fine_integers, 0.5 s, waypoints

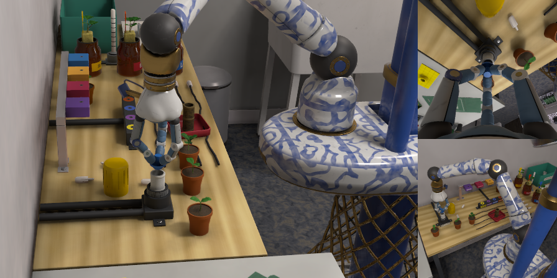R 518 258 131, 0 1 -100, -98 -21 -1, 11, tips 0 -14 146, 12 7 146, -11 6 145. Camera 691 1384 761, -21 -86 -46, -98 21 5
51846,25839,13145,-24334,19727,44,1108,0,-1388,14588,1203,699,14560,-1112,637,14544

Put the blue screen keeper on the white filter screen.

51710,25463,10968,-24154,20008,68,0,0,-655,14253,290,156,14050,-133,125,14035
